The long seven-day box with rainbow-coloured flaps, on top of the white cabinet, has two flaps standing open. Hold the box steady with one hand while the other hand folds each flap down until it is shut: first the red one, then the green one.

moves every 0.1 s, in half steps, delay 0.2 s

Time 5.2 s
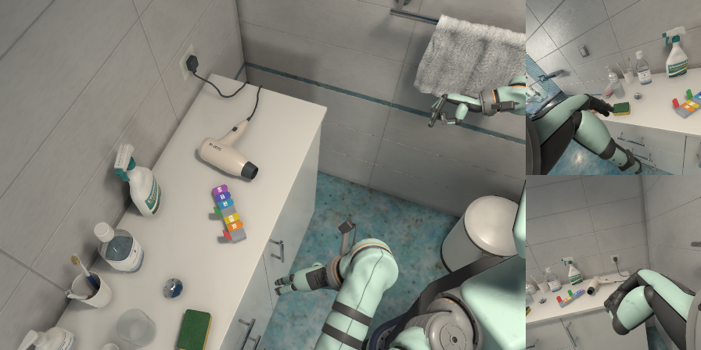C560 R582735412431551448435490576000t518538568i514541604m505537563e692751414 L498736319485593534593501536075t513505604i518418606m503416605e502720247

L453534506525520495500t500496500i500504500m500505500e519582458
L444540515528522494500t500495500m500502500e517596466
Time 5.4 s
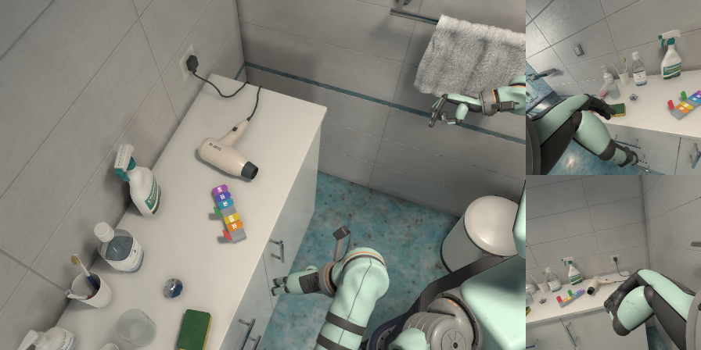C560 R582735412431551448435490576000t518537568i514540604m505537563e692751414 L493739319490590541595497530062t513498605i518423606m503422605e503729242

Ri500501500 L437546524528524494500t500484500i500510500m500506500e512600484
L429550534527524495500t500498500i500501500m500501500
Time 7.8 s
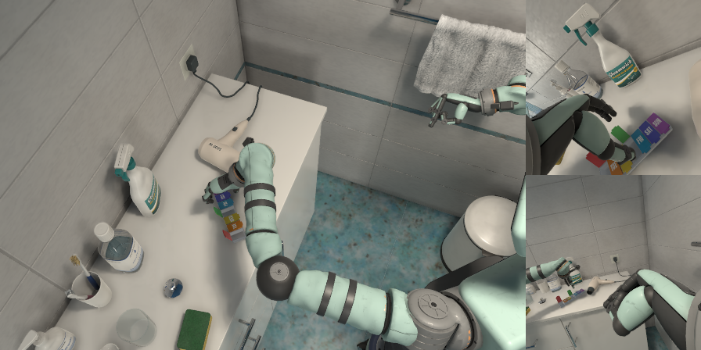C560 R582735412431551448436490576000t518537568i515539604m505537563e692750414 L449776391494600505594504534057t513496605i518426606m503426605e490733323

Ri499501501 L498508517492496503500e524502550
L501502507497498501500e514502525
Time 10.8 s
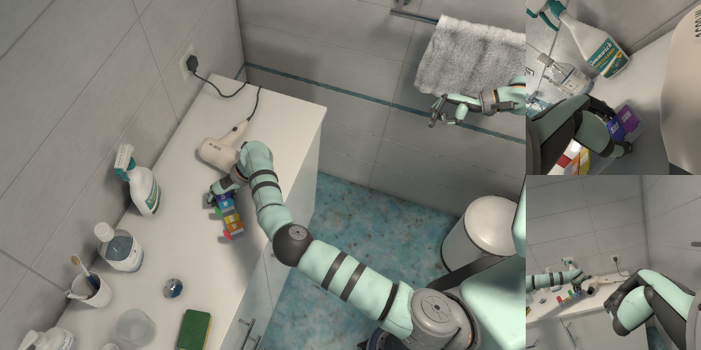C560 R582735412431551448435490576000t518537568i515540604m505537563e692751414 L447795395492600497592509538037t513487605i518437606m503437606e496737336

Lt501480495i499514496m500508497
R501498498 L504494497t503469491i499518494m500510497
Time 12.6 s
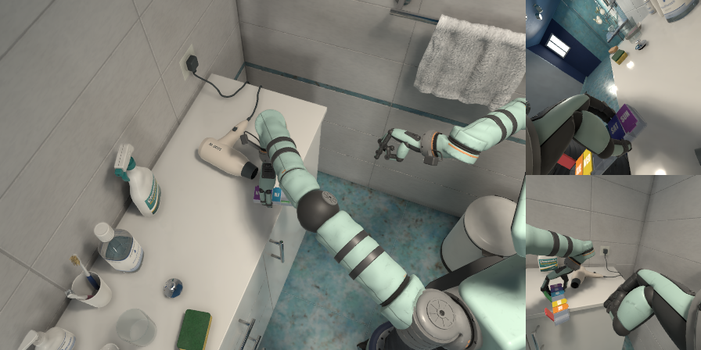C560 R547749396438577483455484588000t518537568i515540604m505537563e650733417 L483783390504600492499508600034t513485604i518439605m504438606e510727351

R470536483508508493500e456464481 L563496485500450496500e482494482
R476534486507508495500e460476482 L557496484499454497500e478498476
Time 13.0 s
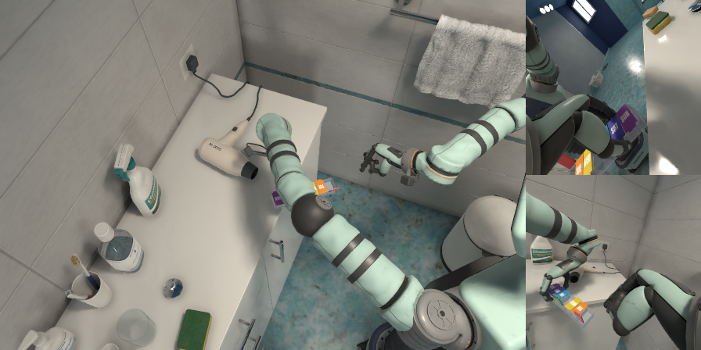C560 R540757393442581491459481589000t518537568i515540604m505537563e640725413 L495783388508600495463508592034t513485604i518439605m504438606e505724346

R496510494501502498500e487494494 L528494494499480497500
R501504498e492492494 L516496495499490497500
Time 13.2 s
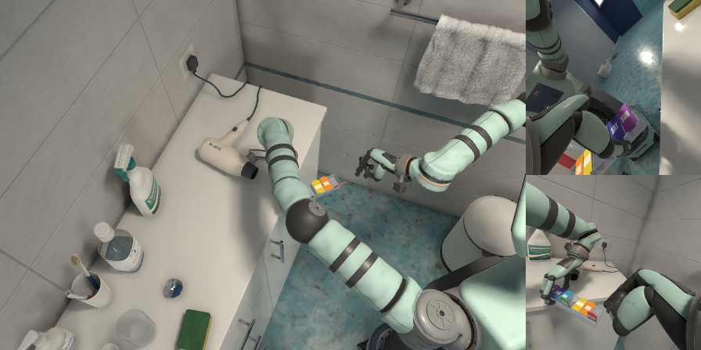C560 R538760392443582492460480590000t518537568i515540604m505537563e637723411 L499783387509599496452508587034t513485604i518439605m504438606e503725343

L509496495501496498500
L506496496
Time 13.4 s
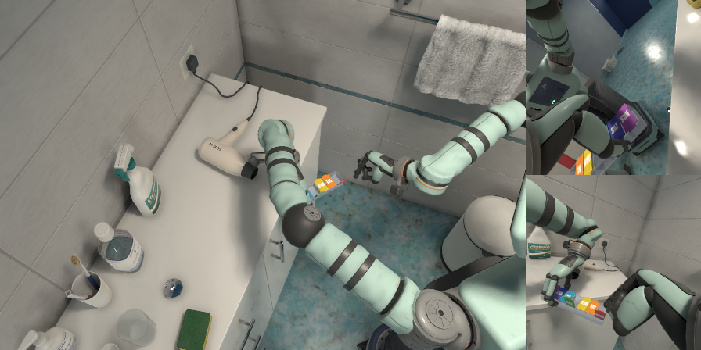C560 R538761392443582493461480590000t518537568i515540604m505537563e636722411 L501783387510599496448509585034t513485604i518439605m504438606e502725342

hold
hold
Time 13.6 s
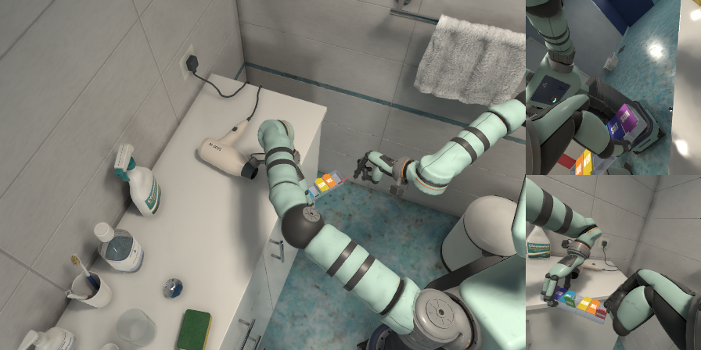C560 R538761392443582493461480590000t518537568i515540604m505537563e636721411 L501782387510599496448509585034t513485604i518439605m504438606e501725341

hold
R503496499
R504494497
R505492498 L506496496
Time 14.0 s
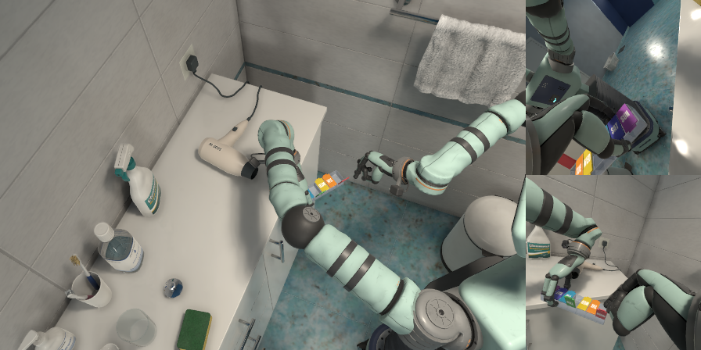C560 R538761392443582493461480590000t518537568i515540604m505537563e636722411 L501783387510599496448509585034t513485604i518439605m504438606e502725341

hold
hold
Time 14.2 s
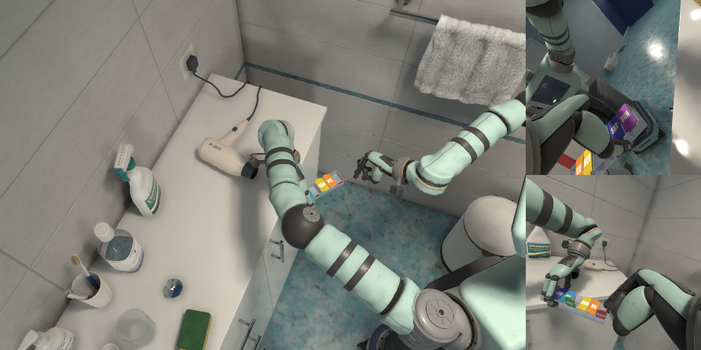C560 R538761392443582493461480590000t518537568i515540604m505537563e636721411 L501783387510599496448509585034t513485604i518439605m504438606e501725341

hold
R497528496e490508497
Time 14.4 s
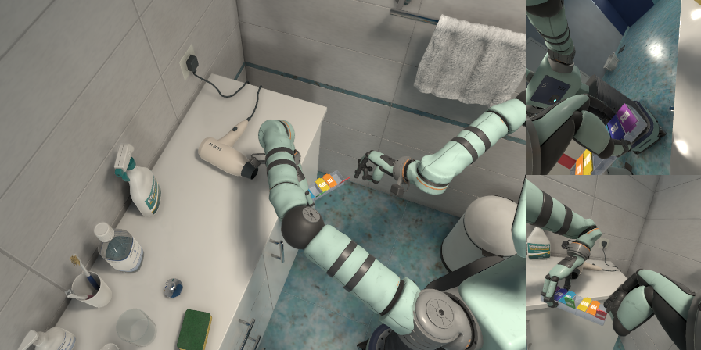C560 R538760392443582493461480590000t518537568i515540604m505537563e636721411 L501782387510599496448509585034t513485604i518439605m504438606e501725341

R493558496500502500500e477500488
R490560502e476490486
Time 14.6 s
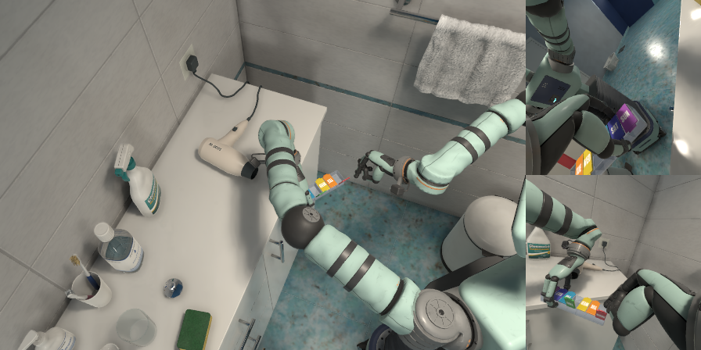C560 R537763392443582493461480590000t518537568i515540604m505537563e636721410 L501782387510599496448509585034t513485604i518439605m504438606e501725341

R490548511e481492488
R487522522e488492492
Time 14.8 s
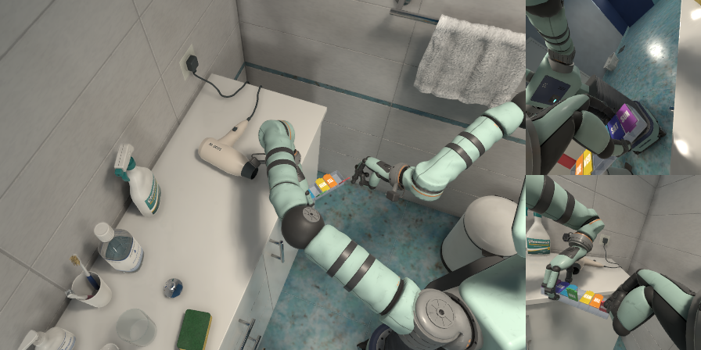C560 R536770392443582493461480590000t518537568i515540604m505537563e633720409 L501783387510599496448509585034t513485604i518439605m504438606e501725341

R484498532e494494495
R481492538i500501500
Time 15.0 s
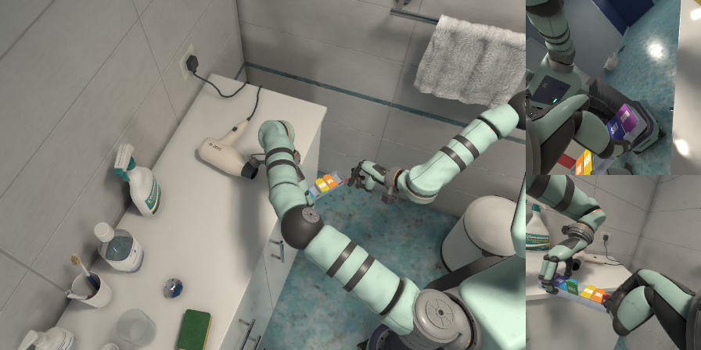C560 R534774394443582493461480590000t518537568i515540604m505537563e631719408 L501783387510599496448509585034t513485604i518439605m504438605e501725341

R479498539i500500501
R480510537i500499500
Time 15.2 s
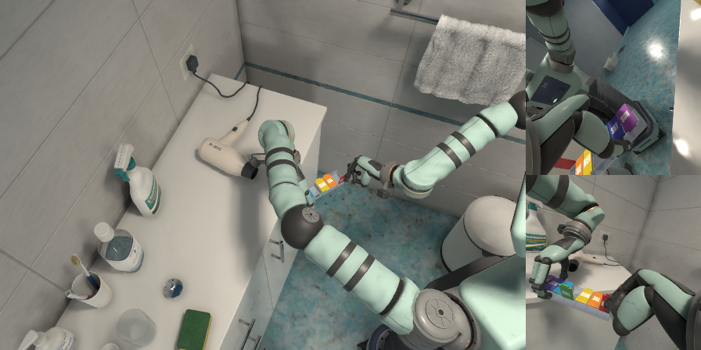C560 R532773398443582493461481590000t518537568i515540604m505537563e631718407 L501782387510599496448509585034t513485604i518439605m504438605e501725341

R482522531i500499500
R489524522i499500500
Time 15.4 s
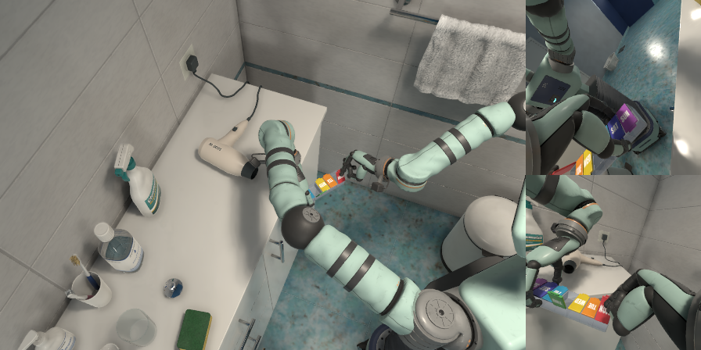C560 R529775403443582493461481590000t518537568i514540605m505537563e630721408 L501783387510599496448509585034t513485604i518439605m504438605e501725341

R495518511i500501500
R501510503
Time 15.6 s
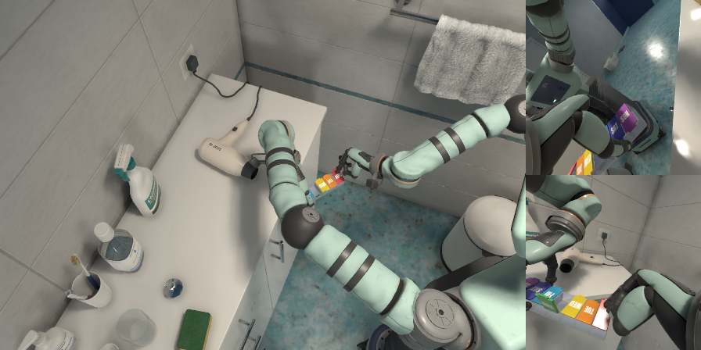C560 R527778406443582493461481590000t518537568i515540604m505537563e630724408 L501783387510599496448509585034t513485604i518439605m504438605e501725341

R504500497 Lt501471491m500513495
R504482493i500499500
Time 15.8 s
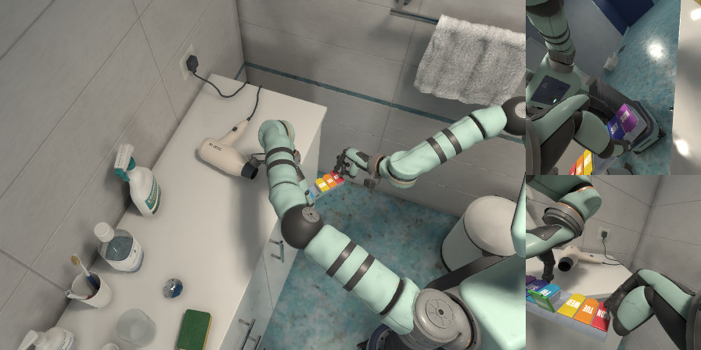C560 R527779406443582493461481590000t518537568i515540604m505537563e629725408 L501783387510599496448509585034t513485604i518439605m504438605e501725341

R505466489i500500501
R506474492i500499500
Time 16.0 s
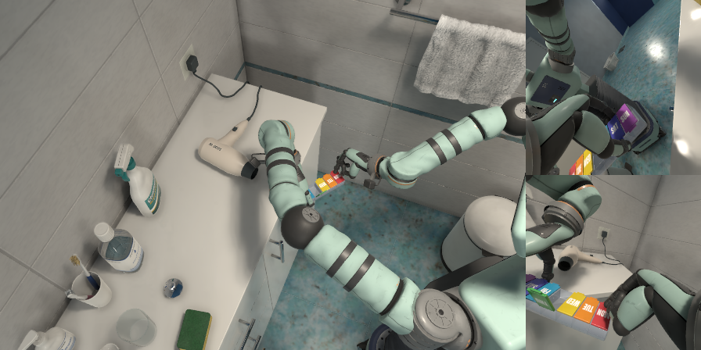C560 R527778406443582493461480590000t518537568i515540604m505537563e629724408 L501783387510599496448509585034t513486604i518439605m504439605e501725341

Ri499500500
Ri500501500
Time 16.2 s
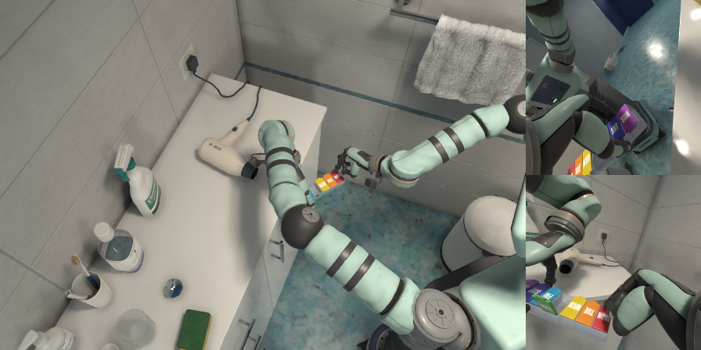C560 R527776405443582493461480590000t518537568i515540605m505537563e630723408 L501782387510599496448509585034t513486604i518439605m504439605e501725341

R503496499
R503496495
R507492477502502501500
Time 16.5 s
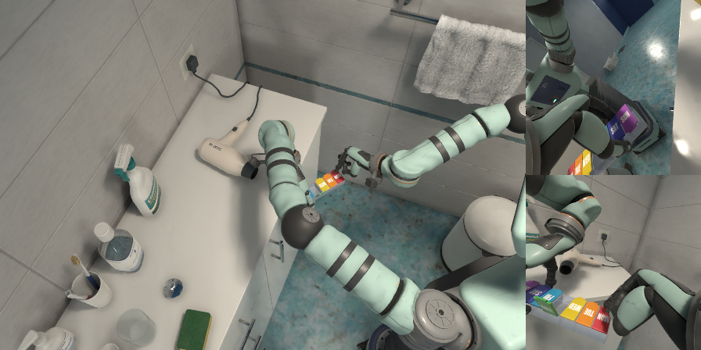C560 R527775405443582493461480590000t518537568i515539604m505537563e630722408 L501783387510599496448509585034t513486604i518439605m504439605e501725341

R509490455i500501501
R506490438500502500500
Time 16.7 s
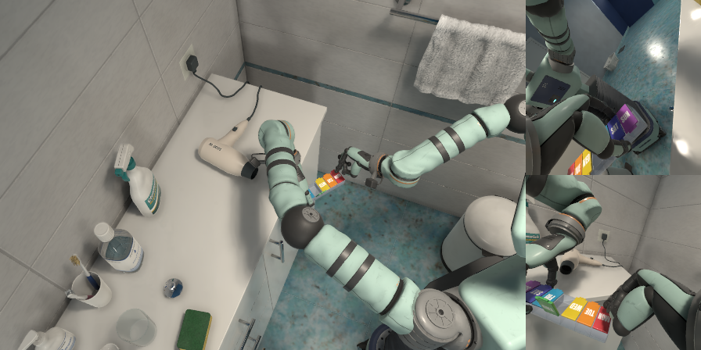C560 R528775403443582494462480590000t518537568i515538604m505537563e629721407 L501783387510599496448509585034t513486604i518439605m504439605e501725341

R498490428
R484492429
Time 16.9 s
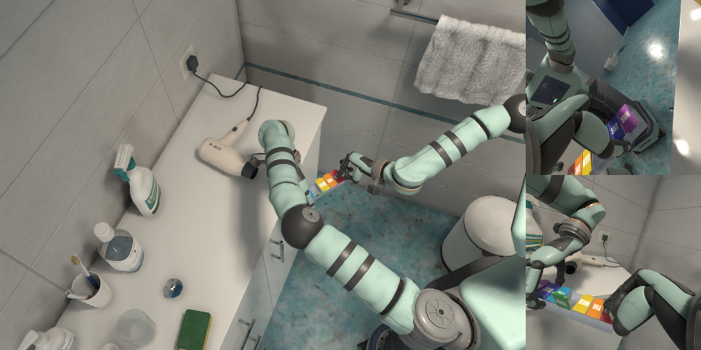C560 R528774396443582495463480591000t518537568i515539604m505537563e627720405 L501782387510599496448509585034t513486604i518439605m504439605e501725341

R470494438e452480456
R463496462e457490461
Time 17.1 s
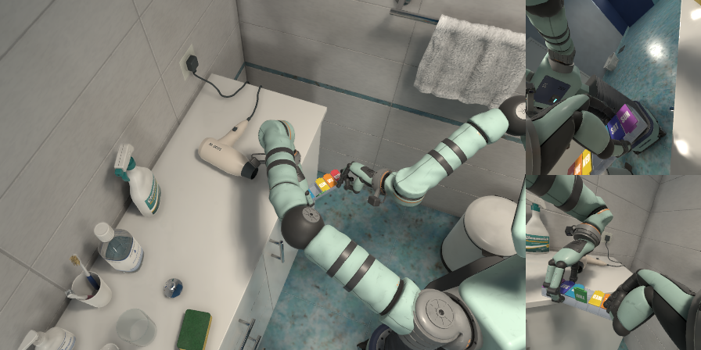C560 R526773389443582495463480591000t518537568i515540604m505537563e622718402 L501782387510599496448509585034t513486604i518439605m504439605e501725341

R464496487e471508477
R472494511
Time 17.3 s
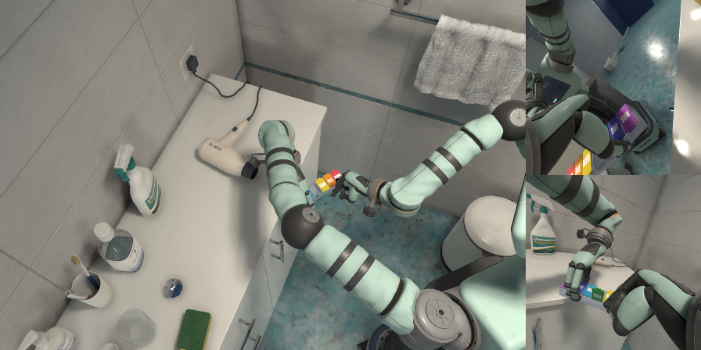C560 R522773384443582495463480591000t518537568i515540604m505537563e617716397 L501783387510599496448509585034t513486604i518439605m504439605e501725341

R480490528
R481492538 L505496498
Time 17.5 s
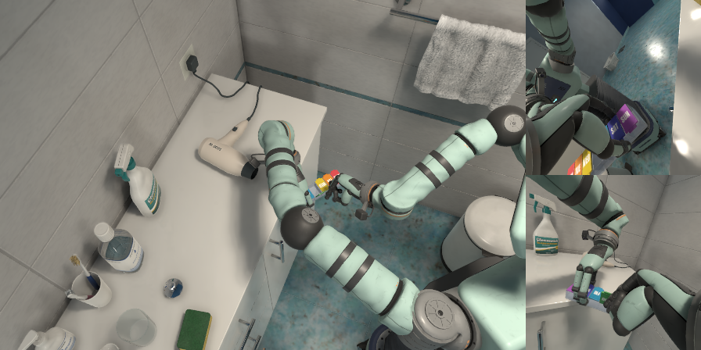C560 R518773385443582495463480591000t518537568i515540604m505537563e616717395 L501783387510599496448509585034t513486604i518439605m504439605e501725341

R480496541
R480510537
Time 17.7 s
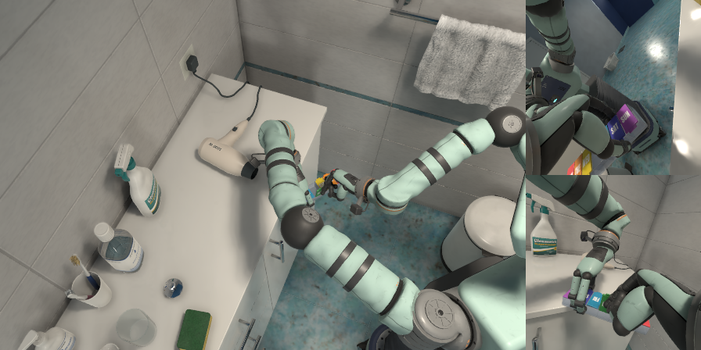C560 R516773389443582494463480591000t518537568i515540604m505537563e616719396 L501782387510599496448509585034t513486604i518439605m504439605e501725341

R483522530
R489524522
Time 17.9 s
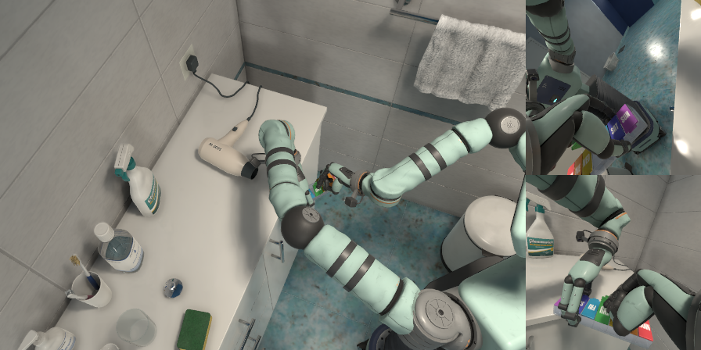C560 R513774394443582494463480591000t518537568i515540604m505537563e615721396 L501782387510599496448509585034t513486604i518439605m504439605e501725341

R496520512
R500510504
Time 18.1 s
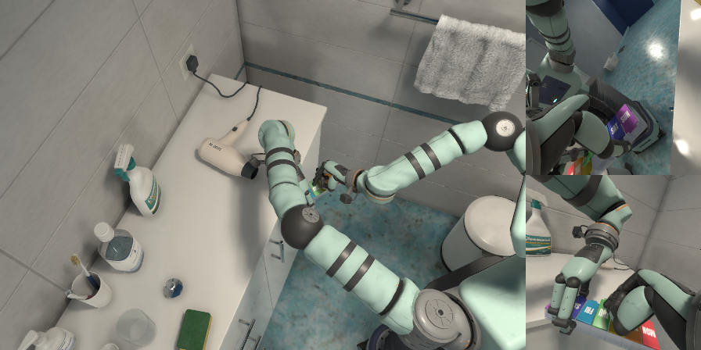C560 R511777396443582494463480591000t518537568i515540604m505537563e614724396 L501783387510599496448509585034t513486604i518439605m504439605e501725341

R503500499
R510482498
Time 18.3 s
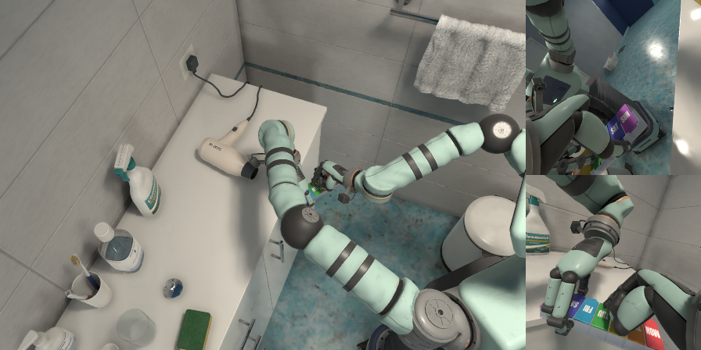C560 R511779397443582494463480591000t518537568i515540604m505537563e614726396 L501782387510599496448509585034t513486604i518439605m504439605e501725341

R513466500
R512472499
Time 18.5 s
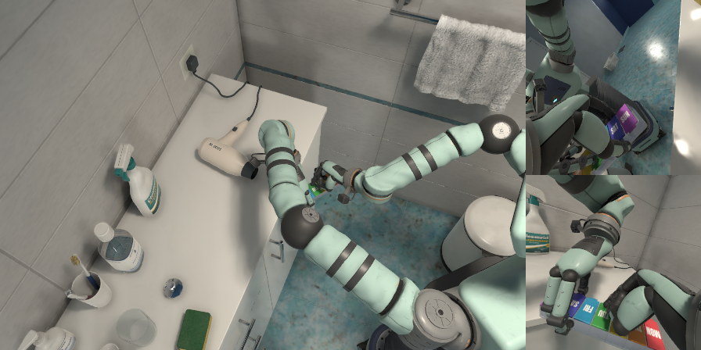C560 R511778397443582494463480591000t518537568i515540604m505537563e614726396 L501782387510599496448509585034t513486604i518439605m504439605e501725341

hold
hold
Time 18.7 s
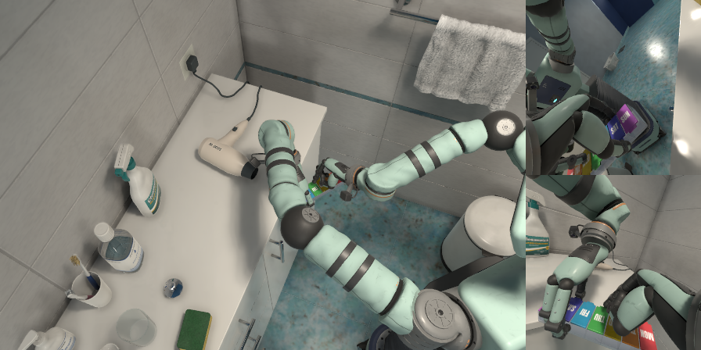C560 R512775397443582495463480591000t518537568i515540604m505537563e615723397 L501782387510599496448509585034t513486604i518439605m504439605e501725341

hold
R509484500 L494498499500508500500
R517468497 L482500500500518500500
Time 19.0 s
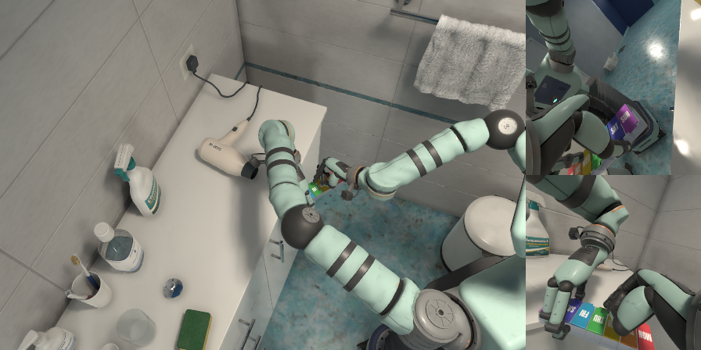C560 R513774397443582495463480591000t518537568i515540604m505537563e616722397 L501782387510599496448509585034t513486604i518439605m504439605e501725341

R533456492 L470500503500530500500
R548450484 L460498505500538500500
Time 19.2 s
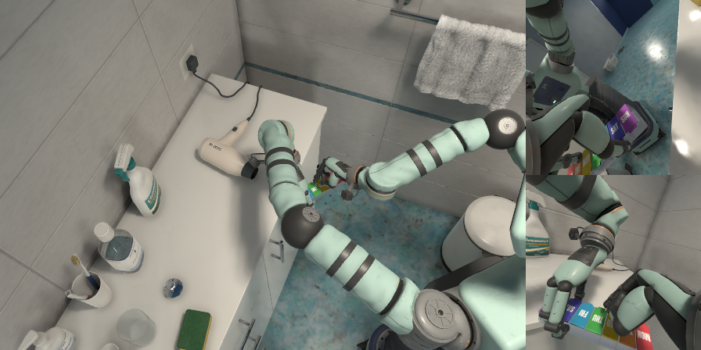C560 R513774397443582494463480591000t518537568i515540604m505537563e616721397 L500783387510599496450509586034t513486604i518439605m504439605e502725342

R562454479 L450496506502544501500
R568460476 L445496507502550501500
